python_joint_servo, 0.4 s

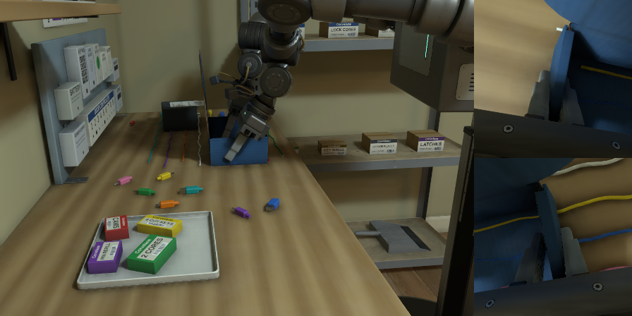R joints 101 21 -120 102 -54 -16 -19, 593 -152 24, 38 7 -92, 13 -99 -2, 21. L joints 101 -1 -121 102 -69 -27 22, 566 51 29, 55 6 -83, 13 -99 1, 9. Torso joints 707. Base. Camera 489 1053 371, 6 -94 -33, -100 -5 -2
right.servo_j([1.758, 0.374, -2.092, 1.775, -0.943, -0.285, -0.339])
right.gripper.move(0.021)
left.servo_j([1.762, -0.026, -2.106, 1.775, -1.201, -0.471, 0.376])
left.gripper.move(0.009)
torso.move(0.707)
base.move(0.000, 0.000, 0.000)

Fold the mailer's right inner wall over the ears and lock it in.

right.servo_j([1.762, 0.384, -2.098, 1.760, -0.952, -0.273, -0.358])
right.gripper.move(0.007)
left.servo_j([1.729, -0.058, -2.154, 1.766, -1.221, -0.560, 0.438])
left.gripper.move(0.000)
torso.move(0.705)
